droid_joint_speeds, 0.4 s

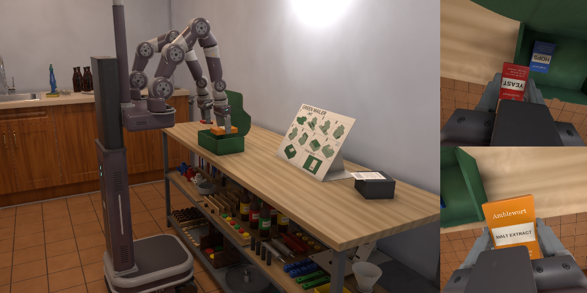R joints 6 24 11 132 9 6 -15, 368 -218 163, 13 0 -99, 0 -100 0, 74. L joints -16 17 40 99 -14 19 28, 420 107 142, 12 5 -99, 0 -100 -5, 44. Torso joints 762. Base. Camera -469 -1830 602, 43 86 -28, 89 -45 -1

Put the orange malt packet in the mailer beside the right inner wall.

[0.00, 0.00, 0.00, 0.00, 0.00, 0.00, 0.01, 0.26, -0.36, 0.21, 0.29, -0.53, -0.61, -0.20, 0.97, 0.59, 0.000, 0.000, 0.000, 0.000]
